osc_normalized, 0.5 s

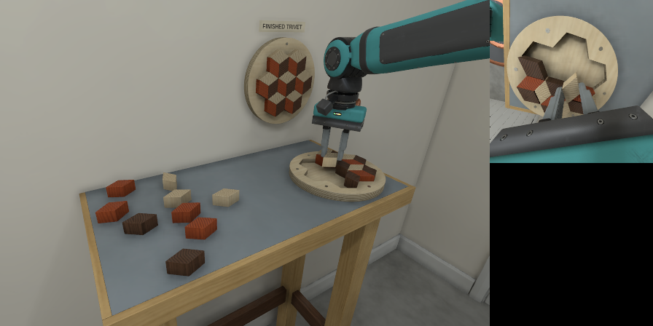R 502 50 59, 0 0 -100, 72 70 0, 29. Camera -51 461 342, 85 -28 -44, -30 -95 2

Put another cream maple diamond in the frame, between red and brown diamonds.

[0.000, -0.003, -0.042, 0.000, 0.000, 0.000, 0.58]
